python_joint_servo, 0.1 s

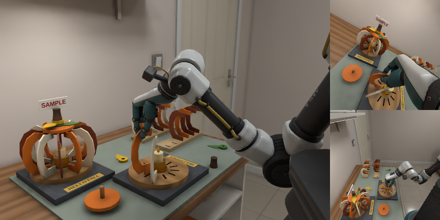R joints 11 17 124 -1 -97 40, 458 -327 183, 16 9 -98, 82 -57 8, 0, tips 15 39 124, 16 54 126, 6 44 65, -10 42 58, -21 41 53. Torso joints 449. Base. Camera 279 320 422, 17 -95 -25, -98 -17 1
arm.servo_j([0.199, 0.298, 2.166, -0.010, -1.685, 0.696])
arm.gripper.move(0.000)
arm.move_thumb(0.015, 0.039, 0.124)
arm.move_index(0.016, 0.054, 0.126)
arm.move_middle(0.006, 0.044, 0.065)
arm.move_ring(-0.010, 0.042, 0.058)
arm.move_little(-0.021, 0.041, 0.053)
torso.move(0.449)
base.move(0.000, 0.000, 0.000)

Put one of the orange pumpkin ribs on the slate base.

arm.servo_j([0.193, 0.299, 2.164, -0.010, -1.676, 0.698])
arm.move_thumb(0.016, 0.047, 0.122)
arm.move_index(0.018, 0.048, 0.123)
